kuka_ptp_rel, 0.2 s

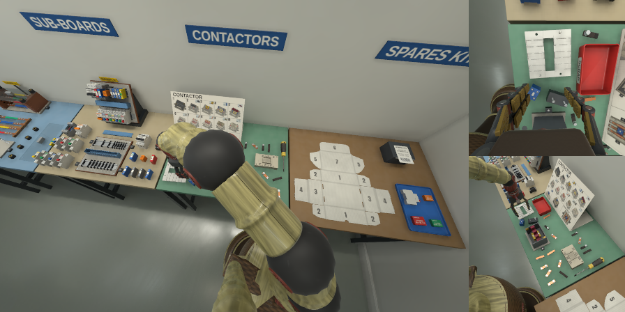R joints -71 31 28 78 -3 41 -37, 256 615 103, 4 1 -100, 94 33 4, 80. Torso joints 257. Camera 33 228 929, 43 20 -88, 43 -90 0

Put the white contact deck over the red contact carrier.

PTP_REL {A1 -2.46, A2 5.81, A3 -2.18, A4 -6.33, A5 -0.26, A6 2.38, A7 2.30}
GRIP(112.4)
